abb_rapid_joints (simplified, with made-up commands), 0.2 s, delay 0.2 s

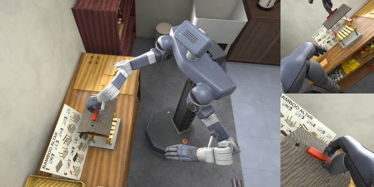R joints -9 91 -55 50 28 -108 70, 630 0 376, 0 1 -100, 85 -52 0, 12, tips 15 34 123, 23 61 125, 6 62 125, -10 43 56, -22 42 51. L joints 100 70 -38 101 113 -104 -31, 313 410 395, 19 -15 -97, -77 60 -24, 96, tips 15 12 123, 21 -106 124, 4 -106 125, -13 -107 122, -28 -104 102. Torso joints 625. Base. Camera 590 567 1374, -21 -49 -85, -92 39 0
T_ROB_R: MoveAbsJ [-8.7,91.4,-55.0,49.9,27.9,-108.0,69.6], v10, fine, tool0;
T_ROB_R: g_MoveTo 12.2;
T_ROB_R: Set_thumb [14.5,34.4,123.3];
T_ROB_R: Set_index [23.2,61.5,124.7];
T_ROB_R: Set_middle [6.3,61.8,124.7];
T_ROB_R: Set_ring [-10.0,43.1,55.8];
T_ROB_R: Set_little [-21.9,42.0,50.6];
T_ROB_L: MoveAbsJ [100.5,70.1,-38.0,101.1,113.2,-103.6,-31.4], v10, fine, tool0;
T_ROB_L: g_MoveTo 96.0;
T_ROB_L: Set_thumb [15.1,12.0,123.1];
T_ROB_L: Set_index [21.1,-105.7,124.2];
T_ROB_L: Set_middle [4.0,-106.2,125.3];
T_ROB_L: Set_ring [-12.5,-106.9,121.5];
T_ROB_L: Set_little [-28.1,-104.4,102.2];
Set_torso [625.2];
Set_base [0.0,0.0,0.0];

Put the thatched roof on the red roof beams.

T_ROB_R: MoveAbsJ [-8.3,89.4,-55.3,51.9,26.7,-108.1,72.5], v40, fine, tool0;
T_ROB_R: g_MoveTo 0.0;
T_ROB_R: Set_thumb [16.1,58.6,113.3];
T_ROB_R: Set_index [21.5,49.0,120.0];
T_ROB_R: Set_middle [5.2,49.0,118.8];
T_ROB_R: Set_ring [-10.1,43.3,55.7];
T_ROB_R: Set_little [-21.3,41.2,51.2];
